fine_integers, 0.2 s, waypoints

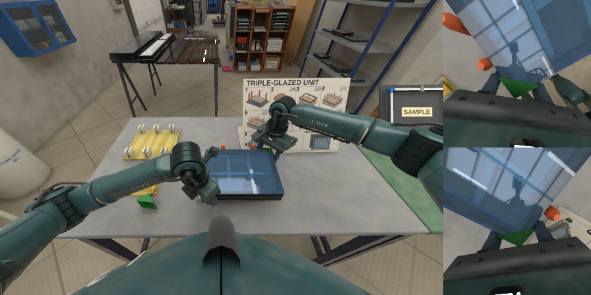R 521 -174 86, -3 4 -100, 71 71 1, 58. L 360 47 85, 13 -13 -98, -70 -71 0, 58. Base. Head 0 45. Camera 111 0 547, 71 0 -71, 0 -100 0
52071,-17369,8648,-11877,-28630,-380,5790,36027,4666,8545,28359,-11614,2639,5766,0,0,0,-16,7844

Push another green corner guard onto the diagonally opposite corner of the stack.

52073,-16369,8648,-11858,-28570,-441,4576,36626,4265,8745,28296,-11563,2784,4500,-2,-76,2,-14,7835
